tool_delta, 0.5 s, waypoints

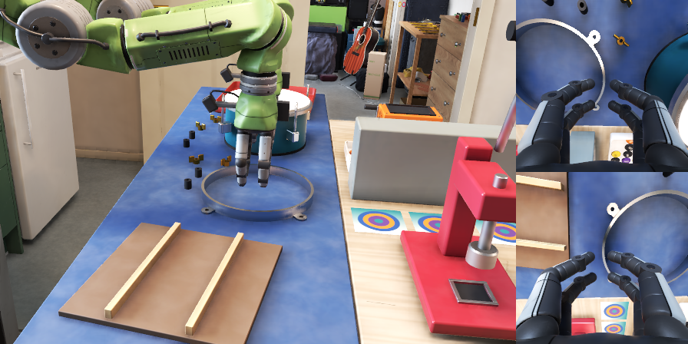R 8 368 831, -1 100 0, 8 0 100, 18, tips 18 -17 146, 18 16 146, -18 17 146, -18 -17 146. L 25 368 1044, -1 100 1, 8 -1 100, 20, tips 18 18 146, 18 -18 146, -18 -18 146, -18 18 146. Base. Camera 459, 2 40 92, 100 -4 0

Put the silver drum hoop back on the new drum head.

R500500540499499500504t500499500i500502501m500502501r500498501 L500500540501500501501t500501500i500499500m500499500r500501500 B500500500
